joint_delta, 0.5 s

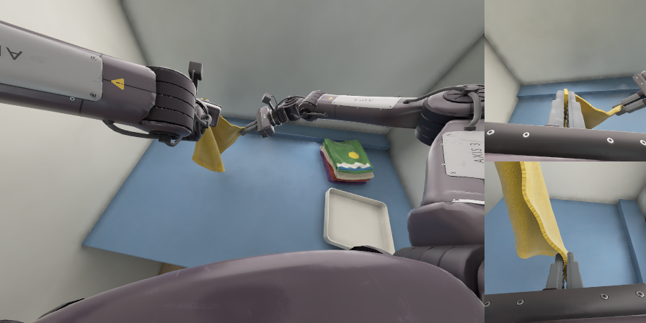R joints 97 45 -121 82 -10 40 67, 610 -94 233, 15 83 -53, 99 -13 8, 3. L joints 143 14 -128 122 -51 -33 -13, 567 32 405, 90 -12 -41, -26 -92 -29, 3. Torso joints 787. Base. Camera 129 -13 689, 59 -9 -81, -16 -99 0

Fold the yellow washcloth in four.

R597414428409414595443501 L436741446536791496052501 T501 B500500500
